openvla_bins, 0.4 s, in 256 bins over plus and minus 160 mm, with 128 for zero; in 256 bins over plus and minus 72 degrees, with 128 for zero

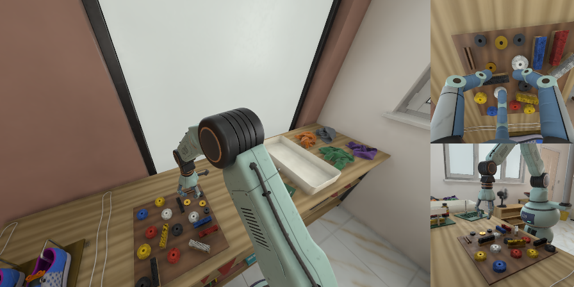R -124 252 738, 1 81 58, -17 57 -80, 43, tips 0 -29 146, 26 15 146, -25 14 146. Base. Camera 780, 0 -81 -58

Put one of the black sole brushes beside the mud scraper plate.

73 153 140 127 117 119 77 128 128 128 128 128 128 128 128 128 128 128 128
